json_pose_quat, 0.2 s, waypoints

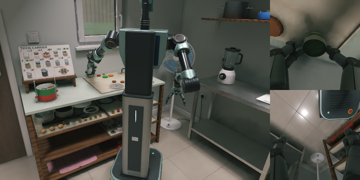R 162 -267 794, 0 0 -100, 0 100 0, 126, tips 0 -75 146, 12 74 147, -12 74 147. L 529 656 842, 9 19 -98, -91 41 0, 46, tips 0 31 145, 12 -33 146, -12 -31 146. Base. Camera -1260 -205 1465, 91 18 -38, 21 -98 3
{"right": {"position": [0.162, -0.267, 0.794], "rotation": [0.001, 0.000, -1.000, 0.000], "gripper": 0.126, "thumb": [0.000, -0.075, 0.146], "index": [0.012, 0.074, 0.147], "middle": [-0.012, 0.074, 0.147]}, "left": {"position": [0.529, 0.656, 0.842], "rotation": [0.090, -0.539, 0.836, 0.057], "gripper": 0.046, "thumb": [0.000, 0.031, 0.145], "index": [0.012, -0.033, 0.146], "middle": [-0.012, -0.031, 0.146]}, "base": [0.000, 0.000, 0.000]}

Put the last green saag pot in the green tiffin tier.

{"left": {"position": [0.529, 0.656, 0.846], "gripper": 0.030, "thumb": [0.000, 0.011, 0.138], "index": [0.012, -0.014, 0.142], "middle": [-0.012, -0.016, 0.143]}}
